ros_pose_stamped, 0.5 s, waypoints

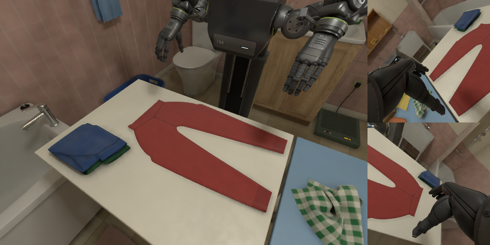R 388 -133 220, 0 0 -100, 99 -15 0, 81, tips 13 -10 103, 18 89 104, 3 90 105, -11 90 102, -24 88 86. L 403 289 259, 0 0 -100, -99 14 0, 81, tips 13 10 103, 18 -89 104, 3 -90 105, -11 -90 102, -24 -88 86. Base. Camera 923 292 540, -57 -41 -71, -57 82 -2
right_pose: {position: {x: 0.3883, y: -0.1326, z: 0.2199}, orientation: {x: 0.757, y: 0.654, z: 0.001, w: 0.002}}
right_gripper: {position: 0.0806}
right_thumb: {thumb_x: 0.0125, thumb_y: -0.0104, thumb_z: 0.1033}
right_index: {index_x: 0.0177, index_y: 0.0890, index_z: 0.1043}
right_middle: {middle_x: 0.0033, middle_y: 0.0896, middle_z: 0.1053}
right_ring: {ring_x: -0.0105, ring_y: 0.0899, ring_z: 0.1022}
right_little: {little_x: -0.0237, little_y: 0.0878, little_z: 0.0858}
left_pose: {position: {x: 0.4032, y: 0.2886, z: 0.2592}, orientation: {x: 0.656, y: -0.755, z: -0.002, w: 0.001}}
left_gripper: {position: 0.0806}
left_thumb: {thumb_x: 0.0126, thumb_y: 0.0104, thumb_z: 0.1033}
left_index: {index_x: 0.0177, index_y: -0.0890, index_z: 0.1043}
left_middle: {middle_x: 0.0034, middle_y: -0.0895, middle_z: 0.1052}
left_ring: {ring_x: -0.0106, ring_y: -0.0901, ring_z: 0.1021}
left_little: {little_x: -0.0237, little_y: -0.0879, little_z: 0.0857}
base: {forward: 0.0000, left: 0.0000, turn_left: 0.000}

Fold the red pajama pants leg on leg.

right_pose: {position: {x: 0.3946, y: -0.1273, z: 0.1797}, orientation: {x: 0.742, y: 0.670, z: 0.000, w: 0.002}}
right_gripper: {position: 0.0528}
right_thumb: {thumb_x: 0.0127, thumb_y: 0.0084, thumb_z: 0.1047}
right_index: {index_x: 0.0176, index_y: 0.0703, index_z: 0.1057}
right_middle: {middle_x: 0.0034, middle_y: 0.0699, middle_z: 0.1053}
right_ring: {ring_x: -0.0105, ring_y: 0.0699, ring_z: 0.1022}
right_little: {little_x: -0.0227, little_y: 0.0768, little_z: 0.0914}
left_pose: {position: {x: 0.3982, y: 0.2931, z: 0.2102}, orientation: {x: 0.670, y: -0.742, z: -0.002, w: 0.003}}
left_gripper: {position: 0.0528}
left_thumb: {thumb_x: 0.0128, thumb_y: -0.0079, thumb_z: 0.1047}
left_index: {index_x: 0.0176, index_y: -0.0694, index_z: 0.1057}
left_middle: {middle_x: 0.0034, middle_y: -0.0699, middle_z: 0.1053}
left_ring: {ring_x: -0.0105, ring_y: -0.0701, ring_z: 0.1022}
left_little: {little_x: -0.0227, little_y: -0.0768, little_z: 0.0914}
base: {forward: 0.0001, left: 0.0002, turn_left: 0.001}
